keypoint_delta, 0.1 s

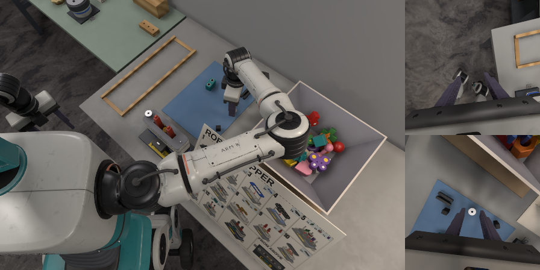R 60 858 511, 0 100 -1, -31 -1 -95, 44. L -537 781 390, 0 100 0, 73 0 69, 70. Base. Camera 900, -6 90 42, 100 7 0

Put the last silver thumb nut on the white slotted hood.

R500509500499500502500500501 B500500500
